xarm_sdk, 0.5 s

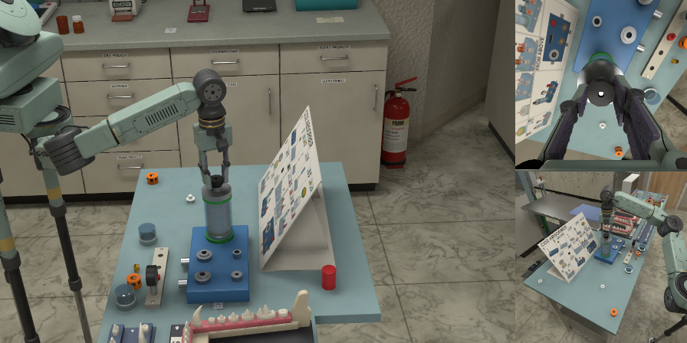R 745 -109 219, 0 0 -100, -81 -58 0, 35. Base. Camera 1231 -1505 1090, -23 83 -50, 97 24 -3
arm.set_servo_cartesian([744.7, -109.2, 219.4, 180.0, 0.1, -54.3])
arm.set_gripper_position(245)
base.move(0.0, 0.0, 0.0)

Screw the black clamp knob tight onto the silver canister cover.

arm.set_servo_cartesian([744.9, -109.1, 219.5, 180.0, 0.1, -56.1])
arm.set_gripper_position(324)
base.move(-0.1, -0.1, 0.0)
